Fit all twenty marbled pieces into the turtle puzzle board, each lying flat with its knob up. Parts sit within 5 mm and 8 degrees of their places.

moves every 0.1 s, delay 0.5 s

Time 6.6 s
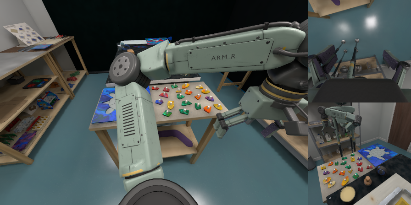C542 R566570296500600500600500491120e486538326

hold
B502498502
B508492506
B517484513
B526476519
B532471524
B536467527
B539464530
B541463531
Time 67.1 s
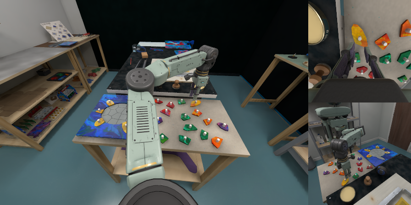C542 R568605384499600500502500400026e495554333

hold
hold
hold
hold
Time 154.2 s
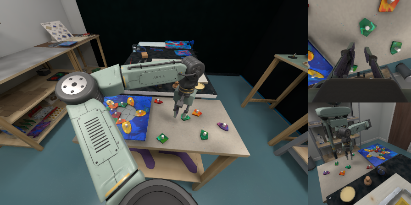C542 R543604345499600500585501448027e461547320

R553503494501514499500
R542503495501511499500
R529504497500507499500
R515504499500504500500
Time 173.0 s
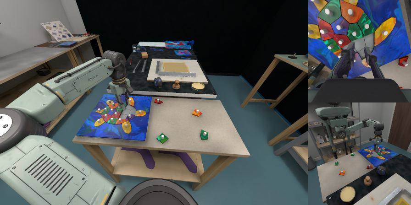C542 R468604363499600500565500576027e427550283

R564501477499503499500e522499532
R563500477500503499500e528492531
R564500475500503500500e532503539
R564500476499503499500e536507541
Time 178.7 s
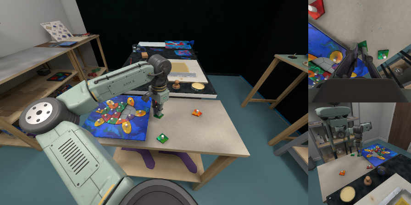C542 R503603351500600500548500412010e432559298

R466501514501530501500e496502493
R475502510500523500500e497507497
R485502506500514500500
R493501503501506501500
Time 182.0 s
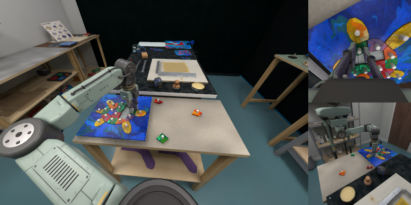C542 R472612364500600500454500411020e425566288

R500492500e501491499
R500487500e501491499
R501485498500500500507e502492501
R504487496e501493499
R512490488
R523493476500501500500
R533495466500502500500
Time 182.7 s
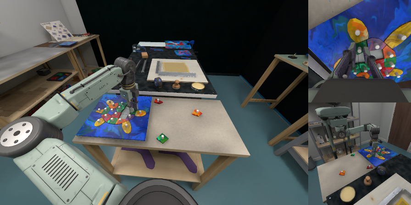C542 R472609364500600500454500411020e425564288

R540497459499503500500e498494494
R543499456499503500500e500492497
R544500456499503500500e502491501
R542501457499503499500e504493504
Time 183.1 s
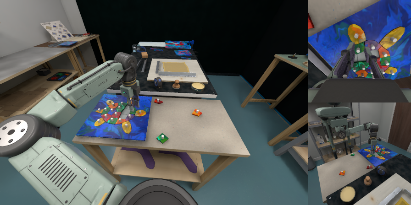C542 R479604357500600500453500412027e425561287

R541502458499503499500e506493508
R536503463e507494510
R530504470e507495511
R520504480499501499500e505497508
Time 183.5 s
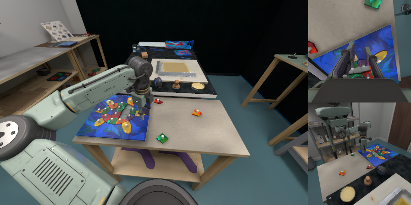C542 R497604338499600500449500414027e425558286

R511504490
R505503496
hold
hold
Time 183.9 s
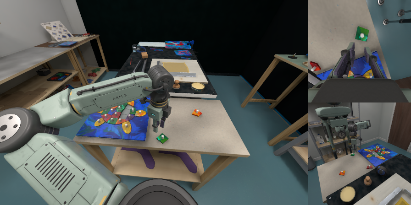C542 R510605325499600500447500415027e428555289

hold
hold
hold
hold
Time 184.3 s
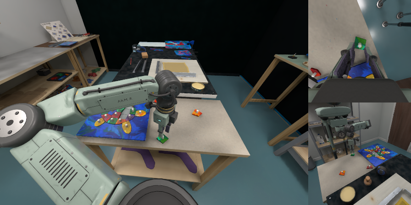C542 R513606322500600500447500415027e429555291

hold
R500504499
R500509498
R500515498
R500519499
R500517500
R500511500501501500480
R500505500
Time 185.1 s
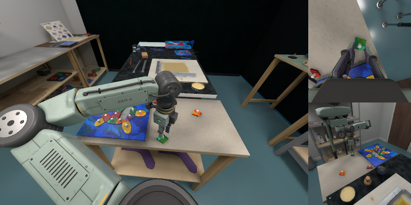C542 R513608321500600499447500415027e429556291

R500502500500500500500
hold
hold
hold
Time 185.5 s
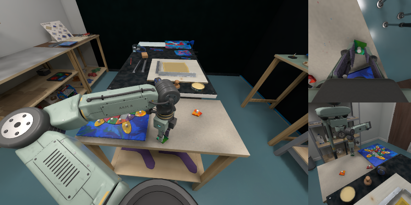C542 R513615321500600500446500416026e428559291

hold
hold
hold
hold
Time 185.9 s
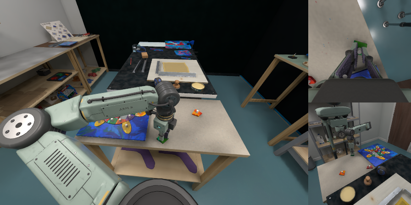C542 R513615321500600500446500416010e428560291

hold
R500497500
R499493500e501494498
R496483502500499500500e501489495
R491475506500497500500e498489491
R478476514500493500500e493493483
R464483523500488500500e489499477
R452490530500484500500e487504474
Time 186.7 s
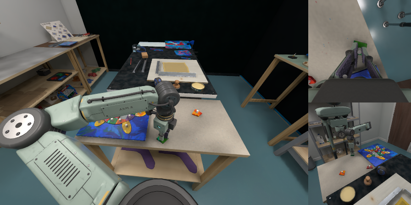C542 R513614321500600500446500416010e428559291

R445495534500482500500e488506475
R443499535500482500500e491505479
R444501535500482501500e494502485
R446501533500483501500e496503491
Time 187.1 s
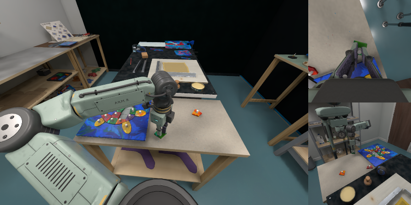C542 R506605326500600500453500412010e425556284

R448501532501483501500e498502495
R458502526501487501500e499501498
R469503520501490501500e500501501
R481502512501494501500
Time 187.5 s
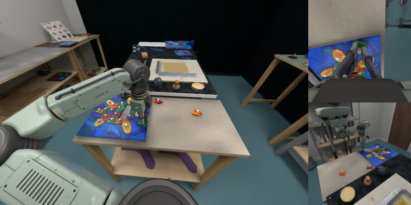C542 R484603340501600499477500403010e421558275

R491502506500497501500
hold
R500501501
R500501500501500501500
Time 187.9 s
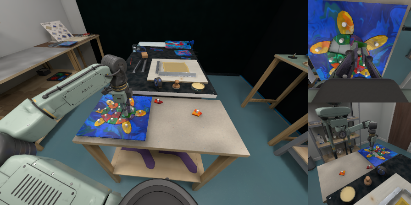C542 R463604352501600500499500400010e420559274

hold
hold
hold
hold
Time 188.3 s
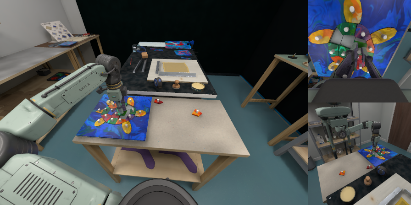C542 R460605354501600499503499400010e420560275

R501503500500501500500
R501508500500502500500
R501512500
R500513500
R500511500
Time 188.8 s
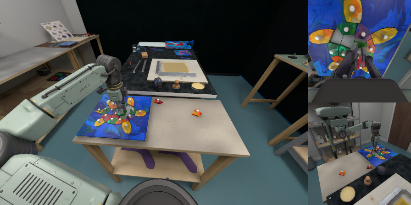C542 R460605354500600500503500400010e420560275

R500509500
R500507499
R499505499
R499502499
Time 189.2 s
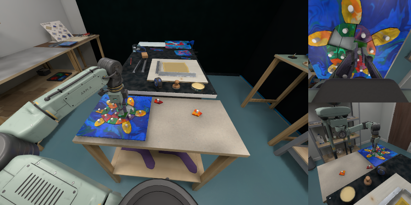C542 R460609355500600500501500400010e420562275

hold
hold
hold
R500500500500500500511
